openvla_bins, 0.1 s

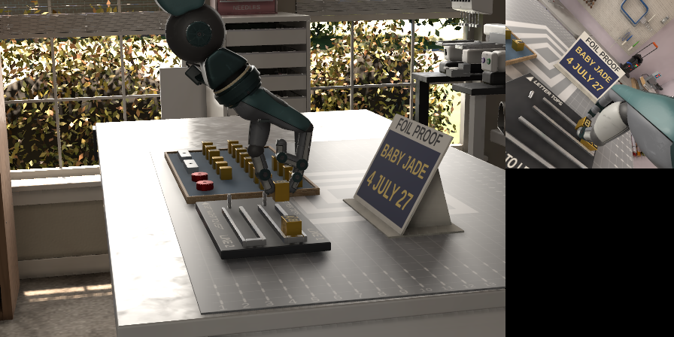R 40 20 1143, 2 98 22, 98 -6 18, 7, tips 15 30 124, 16 60 126, 7 45 63. Base. Camera 348, -2 -98 -22

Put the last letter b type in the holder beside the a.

128 128 128 128 128 128 0 128 128 128 128 128 128 128 128 128 121 128 128
